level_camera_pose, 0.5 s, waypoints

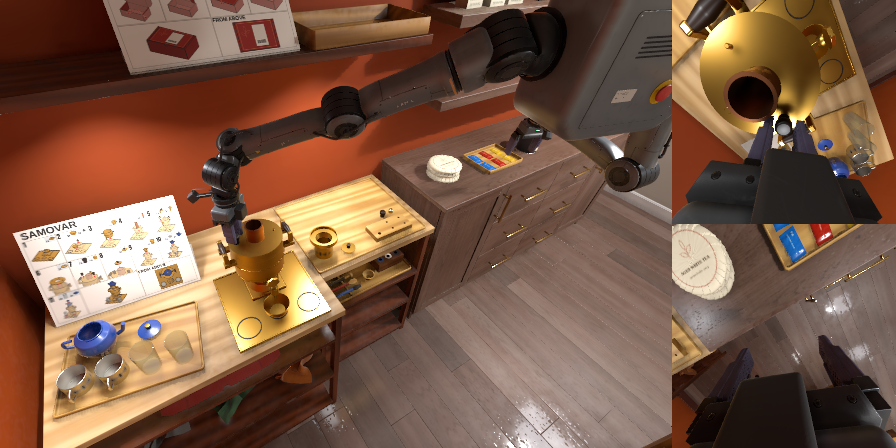R 732 665 1184, -4 99 15, 98 0 21, 94. L -273 694 710, -1 100 0, -24 0 -97, 30. Base. Camera 1732, 2 67 74, 100 -3 0
R683666546496599515598500521094 L432673428499600500476500403030 B500500500

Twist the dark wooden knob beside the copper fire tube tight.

L432673428499600500476500403013
